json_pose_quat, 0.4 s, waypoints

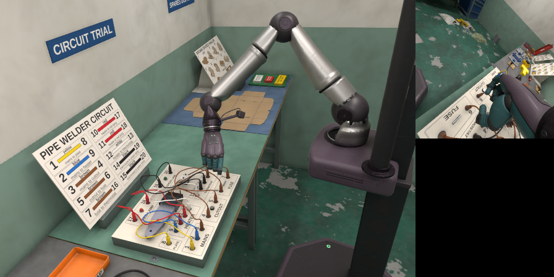R 418 268 916, 0 0 -100, -50 87 0, 14, tips 18 27 106, 18 67 108, 6 44 74, -10 40 66, -21 39 60. Base. Camera -59 1083 1591, 46 -73 -50, -86 -50 -7
{"arm": {"position": [0.418, 0.268, 0.916], "rotation": [0.002, 0.260, -0.966, -0.001], "gripper": 0.014, "thumb": [0.018, 0.027, 0.106], "index": [0.018, 0.067, 0.108], "middle": [0.006, 0.044, 0.074], "ring": [-0.010, 0.040, 0.066], "little": [-0.021, 0.039, 0.060]}, "base": [0.000, 0.000, 0.000]}

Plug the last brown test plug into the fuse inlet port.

{"arm": {"position": [0.424, 0.224, 0.976], "rotation": [0.001, 0.259, -0.966, -0.001], "gripper": 0.039, "thumb": [0.014, 0.010, 0.115], "index": [0.014, 0.084, 0.116], "middle": [0.006, 0.044, 0.075], "ring": [-0.010, 0.040, 0.065]}}
